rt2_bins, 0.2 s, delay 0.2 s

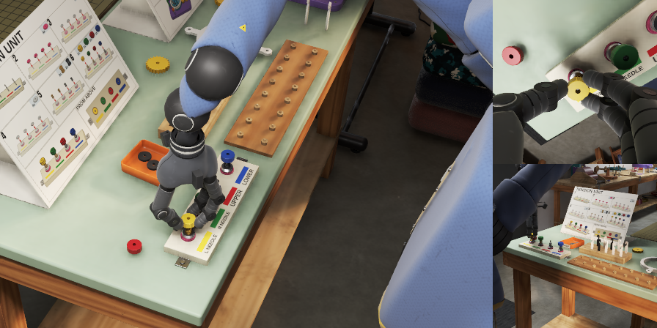R 539 241 932, 0 0 -100, -45 -89 0, 15, tips 0 -19 176, 15 19 177, -15 19 177. Base. Camera -86 1071 2071, 37 -62 -69, -82 -56 6

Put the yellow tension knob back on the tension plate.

0 128 127 128 128 128 53 255 128 128 128 128 128 128 128 128 128 128 128 128
